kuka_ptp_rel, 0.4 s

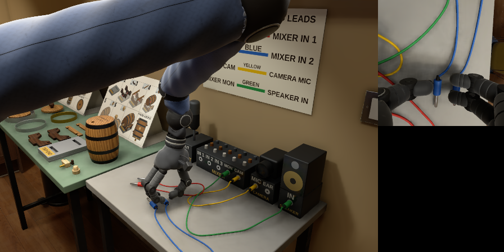R joints 109 24 -127 109 -59 19 -4, 653 -96 23, -22 2 -98, -97 8 22, 24, tips 0 -24 158, 15 23 160, -15 23 160. Torso joints 706. Camera 195 -773 595, 59 72 -37, 77 -63 0

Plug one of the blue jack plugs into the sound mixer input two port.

PTP_REL {A1 -1.25, A2 -0.13, A3 -0.18, A4 -0.55, A5 0.37, A6 -0.85, A7 0.20}
GRIP(15.0)
SET_thumb({thumb_x 0.0, thumb_y 2.9, thumb_z -0.7})
SET_index({index_x 0.0, index_y -2.1, index_z -0.7})
SET_middle({middle_x 0.0, middle_y -2.9, middle_z -0.6})
